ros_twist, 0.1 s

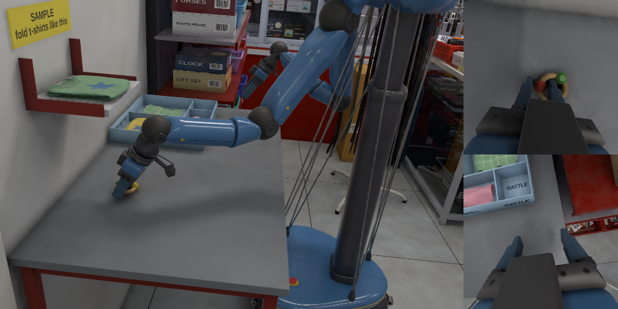R 414 -213 924, 52 9 -85, 16 -99 0, 79. L 585 580 839, 47 3 -88, 6 -100 0, 32. Base. Camera 78 1465 1443, 20 -88 -43, -97 -25 7

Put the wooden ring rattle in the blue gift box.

right_twist: {linear: {x: 0.000, y: 0.000, z: 0.000}, angular: {x: 0.00, y: 0.00, z: 0.00}}
right_gripper: {position: 0.079}
left_twist: {linear: {x: 0.000, y: 0.000, z: 0.000}, angular: {x: 0.00, y: 0.00, z: 0.00}}
left_gripper: {position: 0.000}
cmd_vel: {linear: {x: 0.000, y: 0.000}, angular: {z: 0.00}}
